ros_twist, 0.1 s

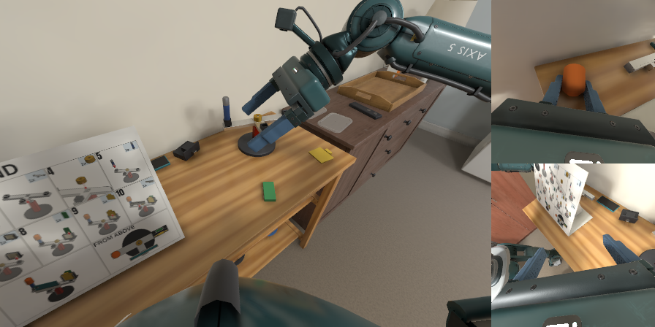R 412 -50 305, 1 74 -67, 100 -1 1, 108. L 410 614 19, 81 -2 -58, -1 -100 1, 40. Base. Head -6 43. Camera 112 -8 489, 73 -7 -68, -10 -100 0

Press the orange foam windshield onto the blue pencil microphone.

right_twist: {linear: {x: 0.000, y: 0.000, z: 0.000}, angular: {x: 0.00, y: 0.00, z: 0.00}}
right_gripper: {position: 0.108}
left_twist: {linear: {x: -0.015, y: 0.002, z: 0.045}, angular: {x: 0.00, y: 0.00, z: 0.00}}
left_gripper: {position: 0.030}
cmd_vel: {linear: {x: 0.000, y: 0.000}, angular: {z: 0.00}}
head: {pan: 0.00, tilt: 0.00}
